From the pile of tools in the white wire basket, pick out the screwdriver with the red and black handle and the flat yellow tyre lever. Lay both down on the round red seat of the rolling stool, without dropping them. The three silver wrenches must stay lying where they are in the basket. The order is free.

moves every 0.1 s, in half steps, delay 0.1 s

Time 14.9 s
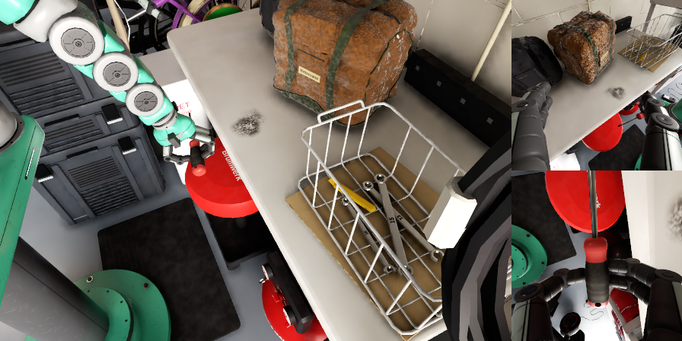C550 R451656396529595511594470518025t500479629i512520630m488522630e402535376 L444575446582557492482513403126t500575645i512426647m488426647e332505446

R473602558497508503500e480604552
R485598559495506502500e497602538
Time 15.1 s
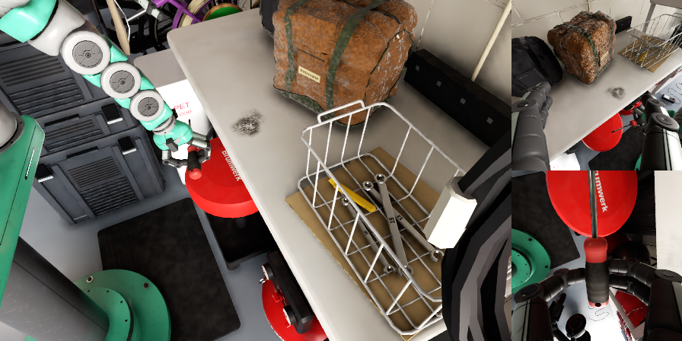C550 R447667403528596508594471515025t500479629i512520630m488522630e397546383 L444575446582557492482513403126t500575645i512426647m488426647e332505446

R495594557495506502500e519598521
R504588552496506500500e544590508
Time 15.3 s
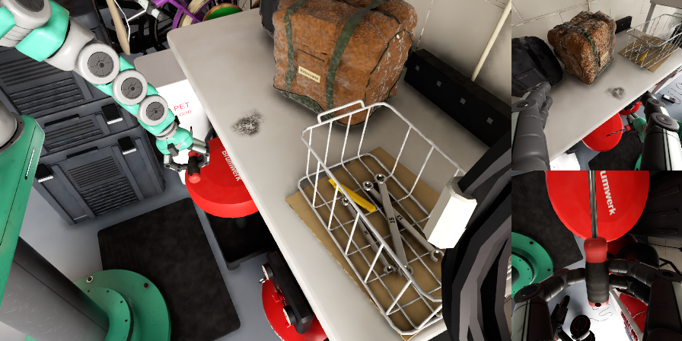C550 R444678409528596504595472513025t500479629i512520630m488522630e396558388 L444575446582557492482513403126t500575645i512426647m488426647e332505446

R515576546496504500500e562576507
R523568543496502500500e570568515
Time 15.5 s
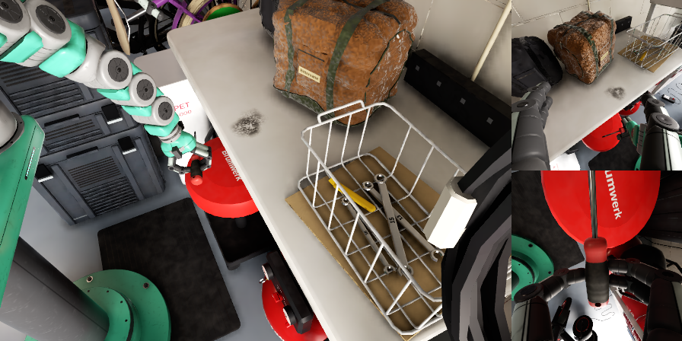C550 R444688414528596501595472512025t500479629i512520630m488522630e399568389 L444575446582557492482513403126t500575645i512426647m488426647e332505446

R530566541494502498500e567570522
R535566544495502496500e559574530
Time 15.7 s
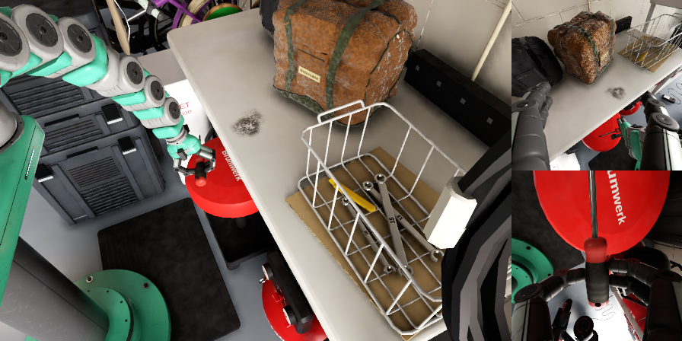C550 R446695418528596498595473512025t500479629i512520630m488522630e407576391 L444575446582557492482513403126t500575645i512426647m488426647e332505446

R536568537495502496500e550578530
R530572531495502496500e540584519
